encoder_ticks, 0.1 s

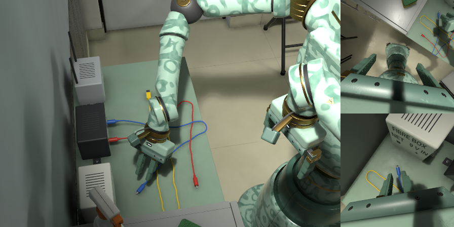R joints 83 40 -109 90 70 -43 50, 566 -182 850, 43 25 -87, 49 -87 -1, 24. L joints 121 27 -92 120 148 -106 125, 341 70 1151, 0 0 -100, 0 -100 0, 110. Torso joints 358. Base. Camera 774 387 1893, -28 -55 -79, -89 46 0
2987,2505,807,3070,2840,1563,2612,24,3422,2359,1006,3409,3731,837,3474,110,358,0,0,2048

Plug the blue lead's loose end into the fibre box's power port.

2973,2495,808,3049,2833,1576,2604,24,3422,2359,1006,3408,3731,836,3474,110,358,0,0,2048
